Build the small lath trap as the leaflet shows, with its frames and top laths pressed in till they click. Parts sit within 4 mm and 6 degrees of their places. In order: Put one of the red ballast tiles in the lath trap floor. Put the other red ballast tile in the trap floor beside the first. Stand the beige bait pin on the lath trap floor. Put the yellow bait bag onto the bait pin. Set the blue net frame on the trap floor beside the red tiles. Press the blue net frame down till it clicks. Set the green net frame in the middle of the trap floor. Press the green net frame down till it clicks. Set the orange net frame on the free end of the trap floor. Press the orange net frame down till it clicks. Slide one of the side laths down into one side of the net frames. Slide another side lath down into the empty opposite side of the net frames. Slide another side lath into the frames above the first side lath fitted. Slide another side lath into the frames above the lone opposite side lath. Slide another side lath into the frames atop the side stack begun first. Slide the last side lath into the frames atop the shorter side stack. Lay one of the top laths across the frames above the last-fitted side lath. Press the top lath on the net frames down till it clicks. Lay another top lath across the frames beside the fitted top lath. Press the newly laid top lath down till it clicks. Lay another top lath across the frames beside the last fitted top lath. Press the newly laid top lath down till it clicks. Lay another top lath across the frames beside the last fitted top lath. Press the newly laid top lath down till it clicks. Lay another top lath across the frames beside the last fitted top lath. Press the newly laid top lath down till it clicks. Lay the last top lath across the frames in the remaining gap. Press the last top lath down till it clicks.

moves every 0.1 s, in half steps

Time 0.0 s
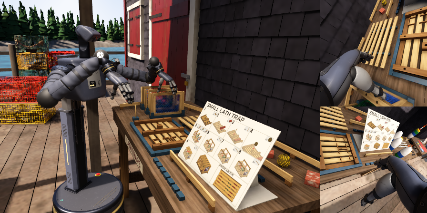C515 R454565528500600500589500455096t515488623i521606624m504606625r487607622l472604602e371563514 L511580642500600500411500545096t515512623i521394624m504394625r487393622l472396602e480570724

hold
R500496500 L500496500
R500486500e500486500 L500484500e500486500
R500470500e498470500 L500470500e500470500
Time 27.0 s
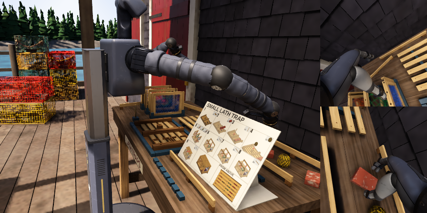C515 R632618516504599487543510590063t515508624i524586625m506586625r490540566l478539560e558530475 L543549660500600500409500458096t515512623i523394624m506394625r490460567l478461559e459539687

hold
R500520500
R500540500
R500542500
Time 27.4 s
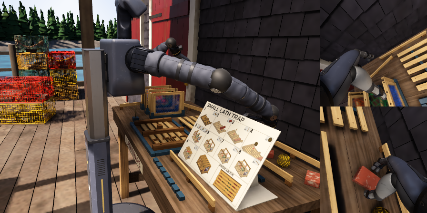C515 R632623516504599487543510590063t515508624i524586625m506586625r490540566l478539560e558533477 L543549660500600500409500458096t515512623i523394624m506394625r490460567l478461559e459539687

R503532499
R500518500
R499506502
hold
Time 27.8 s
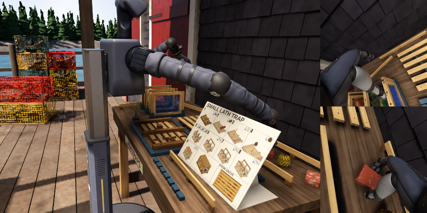C515 R632627516504599487543510590063t515508624i524586625m506586625r490540566l478539560e558537479 L543549660500600500409500458096t515512623i523394624m506394625r490460567l478461559e459539687

Rt500504500i500496500m500496500
Rt500505500i500495500m500495500
Rt500505500i500495500m500495500
Rt500504500i500495500m500495500
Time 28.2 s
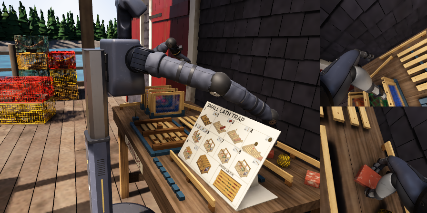C515 R632627516504599487543510590053t515513625i524581625m506581625r490540566l478539560e558537479 L543549660500600500409500458096t515512623i523394624m506394625r490460567l478461559e459539687

Rt500504500i500495500m500495500
Rt500504500i500495500m500495500
Rt500499500i500495500m500495500
Rt500504500i500498500m500498500
Rt500513498i500496499m500496498r500500498l501500498
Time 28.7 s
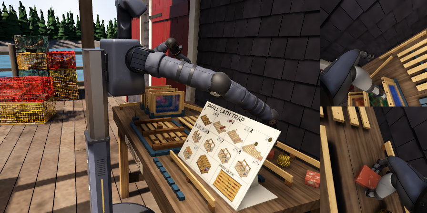C515 R632627516504599487543510590048t515513625i524576626m506576625r490540566l478539560e558537479 L543549660500600500409500458096t515512623i523394624m506394625r490460567l478461559e459539687

Rt501521497i499493499m500494498r500500497
Rt501521496i499491498m500492497l501500497
Rt502521496i499489498m500489498r500500497
Rr500500497l501500498
Rr500500497l500500498
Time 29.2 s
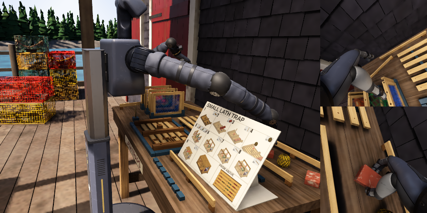C515 R632627516504599487543510590045t515516624i524576625m506576625r490540562l479539556e558537479 L543549660500600500409500458096t515512623i523394624m506394625r490460567l478461559e459539687

Rr500500497l500500498
R500496500
R500474500t501521496r500501497l500501498
R500446500e500454480
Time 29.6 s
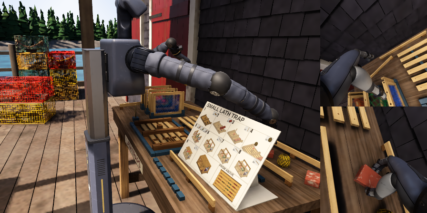C515 R632625516504599487543510590045t516516624i524576625m506576625r490540559l479540554e558535478 L543549660500600500409500458096t515512623i523394624m506394625r490460567l478461559e459539687

R498430499
R495424502r499501499l500501498
R478424510500496500500
R456428519498490499500
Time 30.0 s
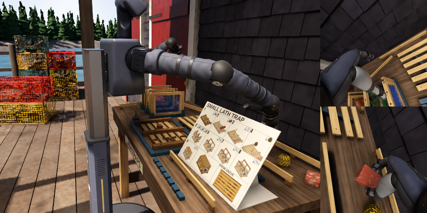C515 R630609517505599487542510590045t516516624i524576625m506576625r490542557l478541551e557523471 L543549660500600500409500458096t515512623i523394624m506394625r490460567l478461559e459539687

R434444529497482501500r500501499l500501499
R417458537499478502500
R408468541499478502500
R407474543499478502500
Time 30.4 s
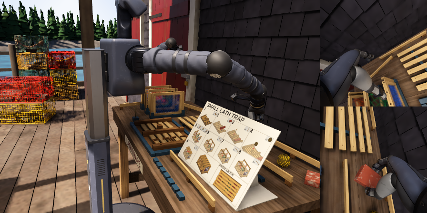C515 R613599524507599486528511595045t516516624i524576625m506576625r490542556l478542551e551515462 L543549660500600500409500458096t515512623i523394624m506394625r490460567l478461559e459539687

R409476544499476502500
R408476541499476502500
R406476540499476502500
R408476541499476502500e489502486
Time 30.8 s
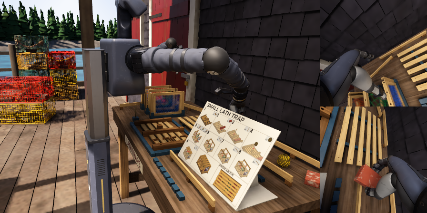C515 R593594534509599487510512599045t516516624i524576625m506576625r490542556l478542551e548512457 L543549660500600500409500458096t515512623i523394624m506394625r490460567l478461559e459539687

R408476541500478500500
R408478541500478500500
R408480541499476502500
R405486540499476502500
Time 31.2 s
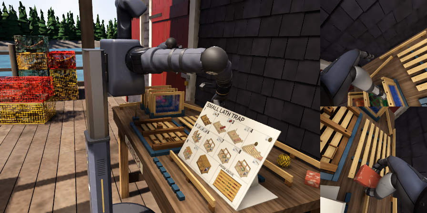C515 R573590543511599488493513599045t516516624i524576625m506576625r490543556l478542551e546512455 L543549660500600500409500458096t515512623i523394624m506394625r490460567l478461559e459539687

R404498535500478500500
R405512529499480502500e513496515
R409534520501482503500e516504523
R418552511502486501500e514518517
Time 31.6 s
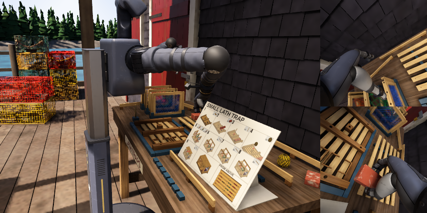C515 R553593550513599489477513596045t516516624i524576625m506576625r490543556l478542551e549512459 L543549660500600500409500458096t515512623i523394624m506394625r490460567l478461559e459539687

R427566501502488501500e508546506
R434570496504490502500
R443566496504494502500
R451556497502494501500
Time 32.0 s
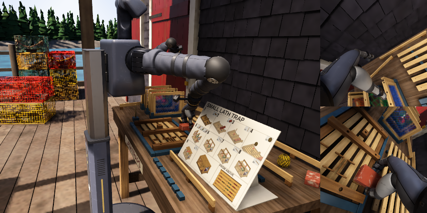C515 R538608550513599492470511595045t516516624i524576625m506576625r490543556l478542551e551522461 L543549660500600500409500458096t515512623i523394624m506394625r490460567l478461559e459539687

R460546497502494501500
R468536498
R477526498500498500500
R484516497
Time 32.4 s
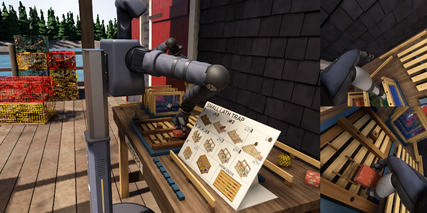C515 R531616549512599493467511594045t516516624i524576625m506576625r490543556l478542551e551528462 L543549660500600500409500458096t515512623i523394624m506394625r490460567l478461559e459539687

R492508498
hold
hold
hold
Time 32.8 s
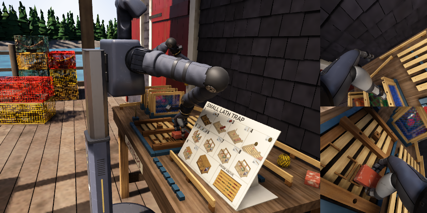C515 R530618549513599493467511594045t516516624i524576625m506576625r490543556l478542551e551530463 L543549660500600500409500458096t515512623i523394624m506394625r490460567l478461559e459539687

R500498500502498501500
R502498501
R502498501500498500500
R502498501500498500500
